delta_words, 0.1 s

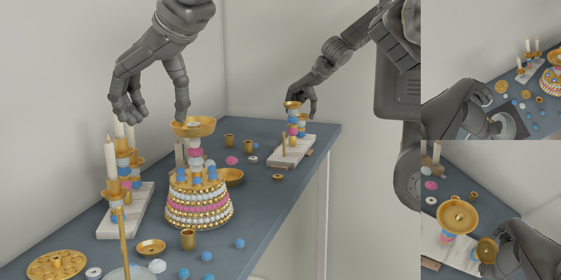R 259 423 1473, 0 100 0, -86 0 50, 35, tips 15 12 124, 15 78 125, 7 45 63, -10 43 56, -22 41 51. L -81 181 678, 8 98 18, 91 1 -41, 47, tips 15 -16 124, 21 -78 126, 4 -78 125, -12 -78 122, -27 -80 109. Base. Camera 518, -2 32 95, 100 5 0

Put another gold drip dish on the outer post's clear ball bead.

R down 1 close 15t500509500i501492499m500500500r500500500l501499501 L right 0 open 1t500500500i500500500m500500500r500500500l500500500 B500500500
